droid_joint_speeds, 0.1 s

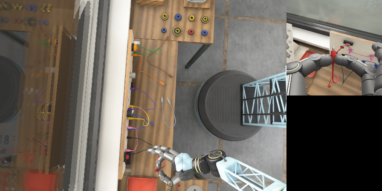R joints -57 52 -24 123 17 -46 108, 708 360 335, 84 22 -50, 26 -97 1, 4, tips 0 -16 159, 30 96 176, 0 10 161, -30 95 175. Torso joints 805. Base. Camera 792 120 1467, 0 -9 -100, -100 -3 1

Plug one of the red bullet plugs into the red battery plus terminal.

[-0.32, -0.04, -0.19, -0.09, 0.86, 0.32, -0.25, 1.00, 0.000, 0.000, 0.000, 0.000, 0.000, 0.000, 0.000, 0.000, 0.000, 0.000, -0.011, 0.011, 0.000, 0.000, 0.000, 0.00]
